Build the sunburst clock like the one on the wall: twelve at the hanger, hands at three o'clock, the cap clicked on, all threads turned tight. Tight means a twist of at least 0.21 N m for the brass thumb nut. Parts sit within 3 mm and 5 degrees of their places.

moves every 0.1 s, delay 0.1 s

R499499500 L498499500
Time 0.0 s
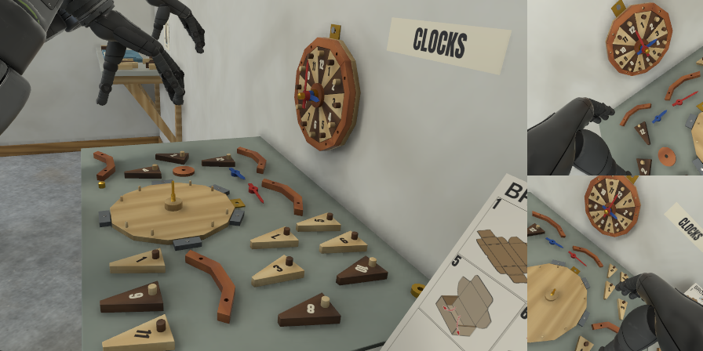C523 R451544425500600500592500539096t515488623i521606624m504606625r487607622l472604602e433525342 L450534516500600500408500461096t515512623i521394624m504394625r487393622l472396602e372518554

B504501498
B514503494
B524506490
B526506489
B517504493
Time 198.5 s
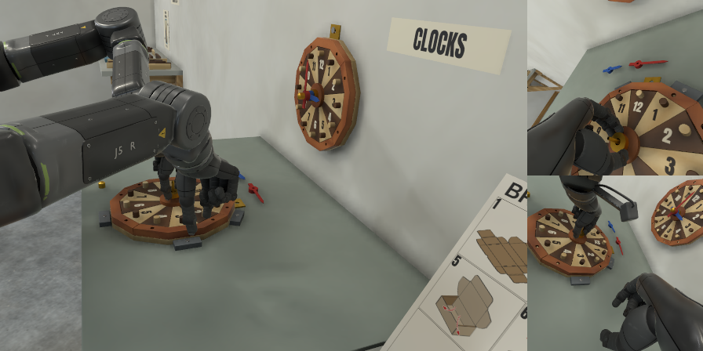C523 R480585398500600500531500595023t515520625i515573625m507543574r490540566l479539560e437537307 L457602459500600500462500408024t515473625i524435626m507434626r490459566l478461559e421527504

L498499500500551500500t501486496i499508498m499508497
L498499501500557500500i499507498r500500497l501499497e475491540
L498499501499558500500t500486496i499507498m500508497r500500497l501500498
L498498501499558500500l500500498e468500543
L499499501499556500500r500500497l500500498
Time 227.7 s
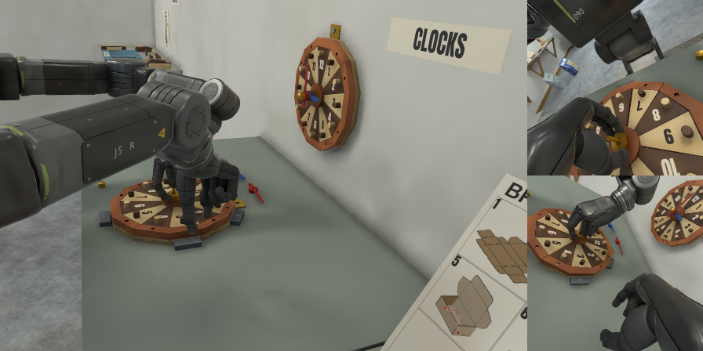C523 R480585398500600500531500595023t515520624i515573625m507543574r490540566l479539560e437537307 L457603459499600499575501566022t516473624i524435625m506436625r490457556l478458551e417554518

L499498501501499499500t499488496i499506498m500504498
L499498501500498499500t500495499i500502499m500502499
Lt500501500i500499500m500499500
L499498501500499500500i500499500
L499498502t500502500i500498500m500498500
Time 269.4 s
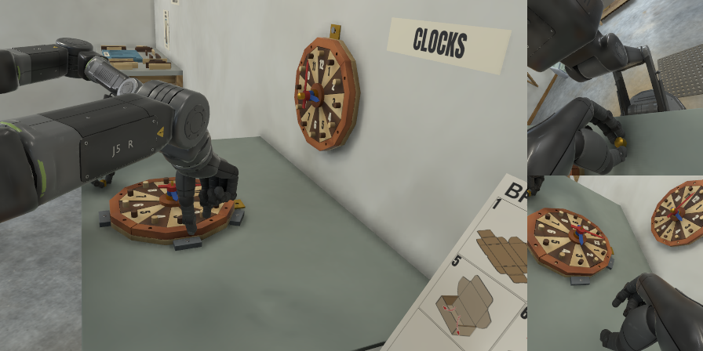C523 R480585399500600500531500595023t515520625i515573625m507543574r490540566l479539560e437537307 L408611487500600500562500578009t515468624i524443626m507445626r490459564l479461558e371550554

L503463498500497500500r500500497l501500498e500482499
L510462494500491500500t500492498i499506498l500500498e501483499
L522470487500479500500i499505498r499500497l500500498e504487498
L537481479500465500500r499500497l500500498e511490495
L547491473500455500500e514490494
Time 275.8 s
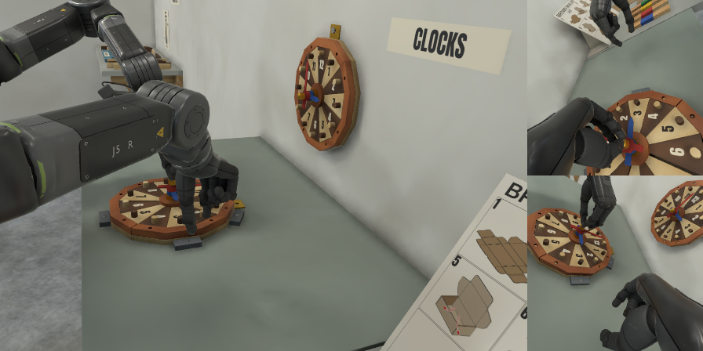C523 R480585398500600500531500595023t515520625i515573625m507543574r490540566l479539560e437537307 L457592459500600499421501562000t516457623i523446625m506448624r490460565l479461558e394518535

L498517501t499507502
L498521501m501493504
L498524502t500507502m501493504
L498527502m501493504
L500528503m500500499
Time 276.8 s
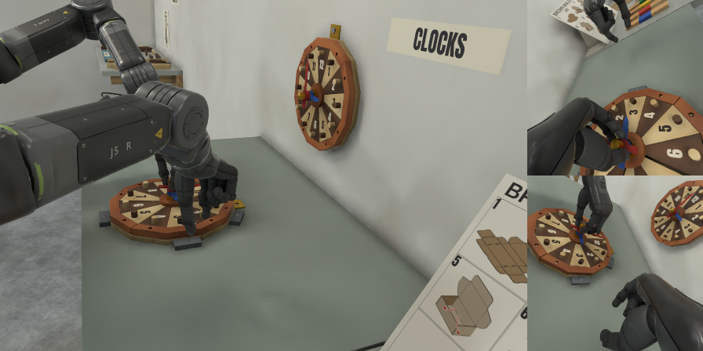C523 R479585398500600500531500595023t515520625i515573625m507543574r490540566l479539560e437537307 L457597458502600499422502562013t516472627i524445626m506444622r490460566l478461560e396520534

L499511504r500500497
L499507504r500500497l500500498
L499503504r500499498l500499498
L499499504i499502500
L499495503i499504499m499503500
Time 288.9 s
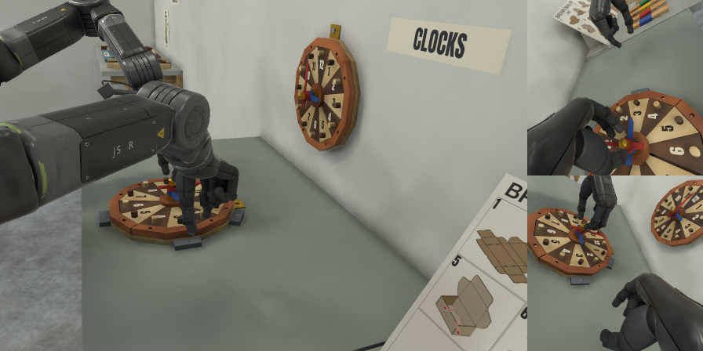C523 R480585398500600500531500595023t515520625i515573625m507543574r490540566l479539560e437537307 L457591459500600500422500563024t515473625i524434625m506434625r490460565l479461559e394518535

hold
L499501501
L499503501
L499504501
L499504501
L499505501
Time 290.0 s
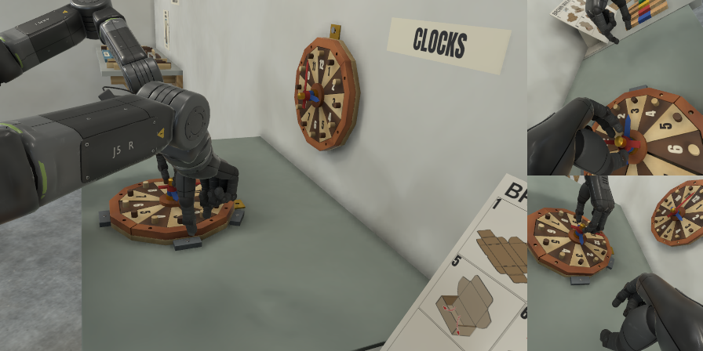C523 R480585398500600500531500595023t515520625i515573625m507543574r490540566l479539560e437537307 L457595459500600500422500563025t515474625i524433625m506433625r490459566l479461560e395519535

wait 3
Lt500498500
Lt500494500i500504500m500505500
L499500500t500494500
Lt500494500i500504500m500505500
L499500501t500495500i500505500m500505500
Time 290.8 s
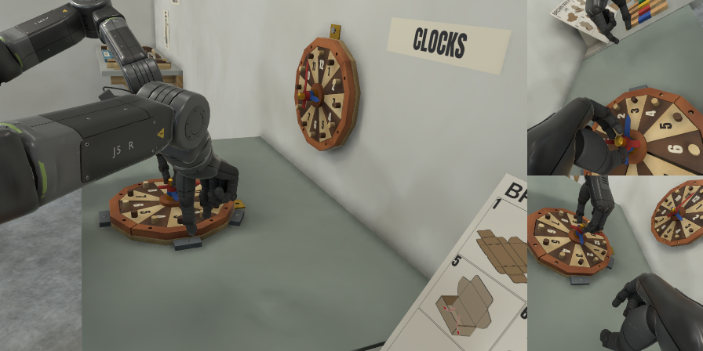C523 R480585398500600500531500595023t515520625i515573625m507543574r490540566l479539560e437537307 L457595459500600500422500563018t515469625i524436625m506437625r490459566l479461560e395519534

Lt500495500m500505500
Lt500500499i500505500m500505500
Li500503500m500505500
Lt500494498i500502499m500502499
L498499501t500489498i499502499m500502498r500500497l500500497
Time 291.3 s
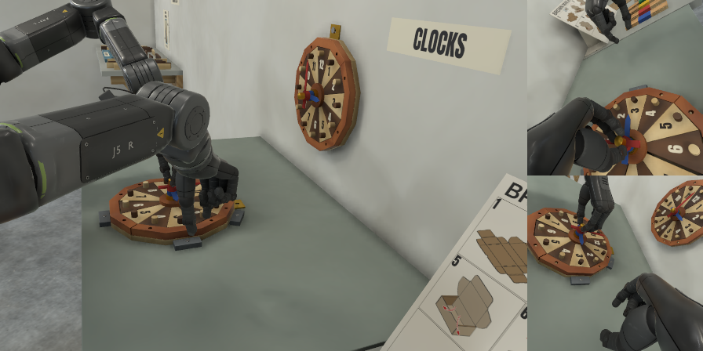C523 R480585398500600500531500595023t515520625i515573625m507543574r490540566l479539560e437537307 L457595459500600500422500563011t515467625i524441626m507442626r490459566l479461560e395519534

L498497501t500490498
L499496501t500493499m500501499
L499495500m499503499r500500497l501499498
Ll501499498
Lt501493498i500504499r499500497l500499498
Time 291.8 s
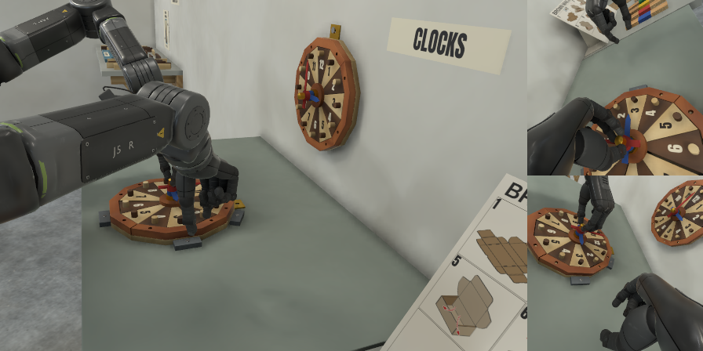C523 R480585398500600500531500595023t515520625i515573625m507543574r490540566l479539560e437537307 L457595459500600500422500563010t515465625i524440626m506441625r491460563l479460556e395519535

Lt501491497i499505498m500504498r499499497l500500498
Ll500500498
Lr500499498l500499498
Lt500496499i500502500m500502500r500500499l500500499
L499497500t500500501i501500500m500500501r500501501l500500501
Lt500501500i500499500m500499500
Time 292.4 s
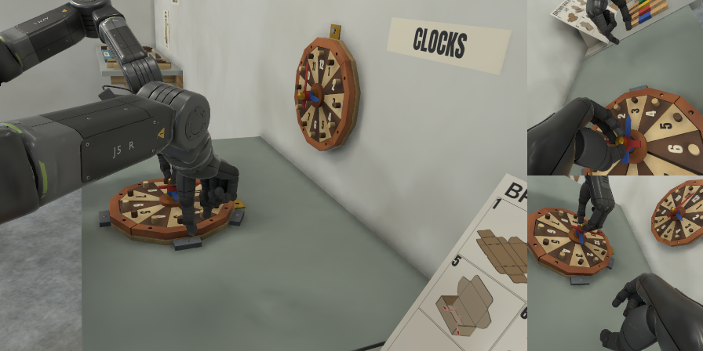C523 R480585398500600500531500595023t515520625i515573625m507543574r490540566l479539560e437537307 L457594459500600500422500563009t515465625i523440625m506442625r490459558l478459553e395519535

Lt500501500i500498500m500498500
L499498501t500502499i500497500m500497499
L499496501t500503500i500496500m500496500
L499490501t500508500i500492500m500492500r500500502l501501502
L498484502500499500500t500512500i500488500m500487500r500499503l501502503
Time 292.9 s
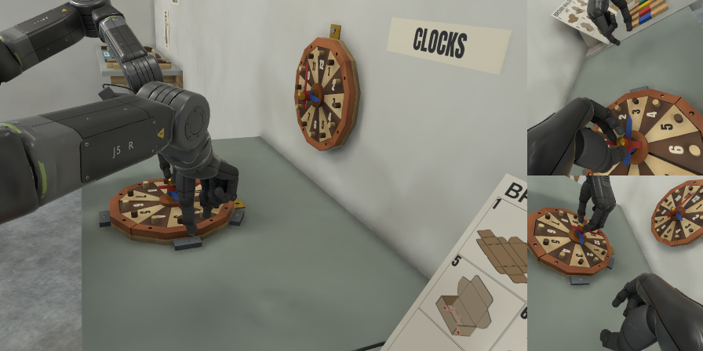C523 R480585398500600500531500595023t515520625i515573625m507543574r490540566l479539560e437537307 L457593459500600500422500563015t515468625i524437625m506439625r490460560l478459554e395518535

L494484511500498500500t500516499i500484500m500483500r500500504l501501504
L488489525500497500500i500489500r500500504l500500503e476498516
L483494540500496500500r500500502l500500502e464503525
L478496552500495500500r500500502e453508530
L476496558500494500500e446513531
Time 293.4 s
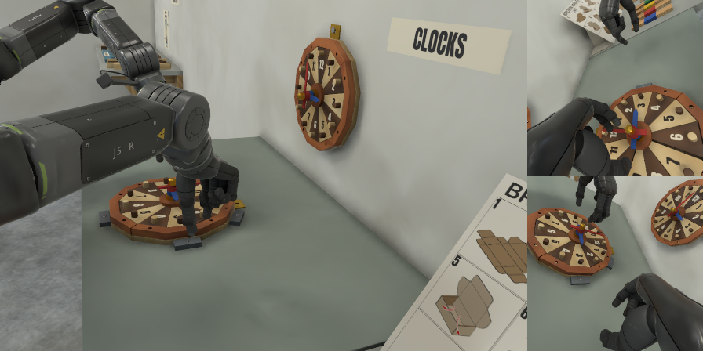C523 R480585398500600500531500595023t515520625i515573625m507543574r490540566l479539560e437537307 L453588468500600500420500560049t515485624i524421625m506421625r490460565l478461559e385517540

R499498500 L475495559500494500500l500500501e443517528
L475495558500494500500e443520523
L476496556500494501500e446522518
L480496547500495501500e455519512
L487497531500496501500l501500500
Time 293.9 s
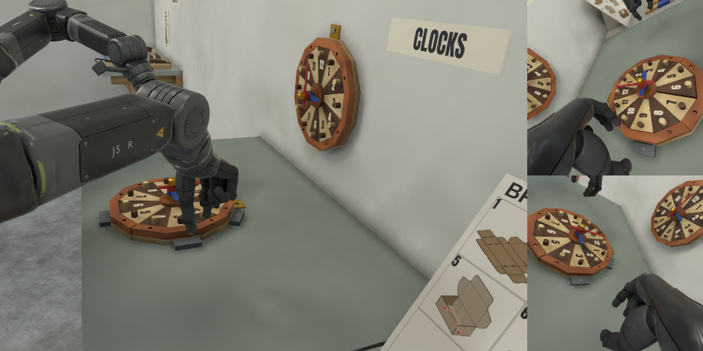C523 R480585398500600500531500595023t515520625i515573625m507543574r490540566l479539560e437537307 L441586497500600499414501551051t515486624i524421625m506420625r490460566l478461560e357526553

L494498516
L498499506501499500500
hold
hold
hold
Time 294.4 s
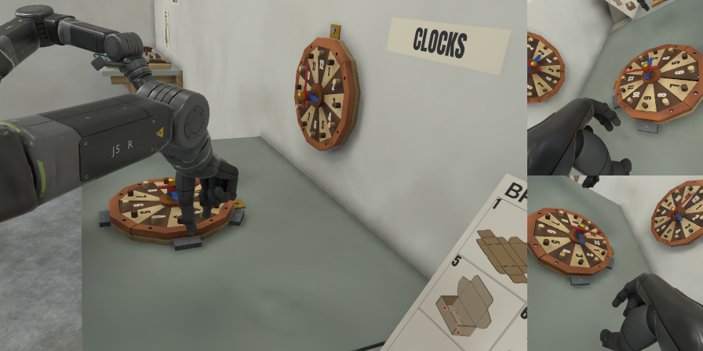C523 R480585398500600500531500595023t515520625i515573625m507543574r490540566l479539560e437537307 L438585505500600500412500547051t515486624i524421625m506420625r490460566l479461560e349530555

hold
hold
hold
hold
hold
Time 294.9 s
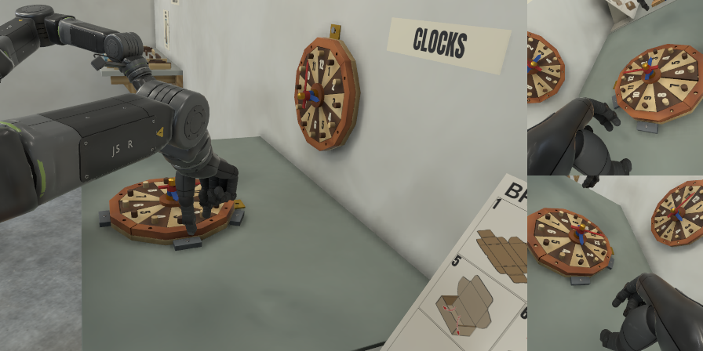C523 R480585398500600500531500595023t515520625i515573625m507543574r490540566l479539560e437537307 L438585505500600500412500547051t515486624i524421625m506420625r490460566l479461560e349530555

hold
hold
hold
hold
hold
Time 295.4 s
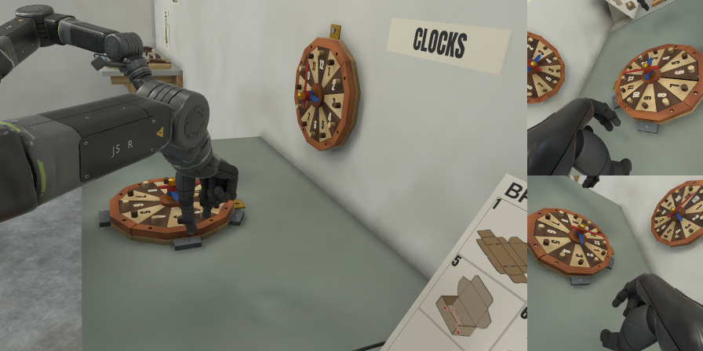C523 R480585398500600500531500595023t515520625i515573625m507543574r490540566l479539560e437537307 L438585505500600500412500547051t515486624i524421625m506420625r490460566l479461560e349530555

done
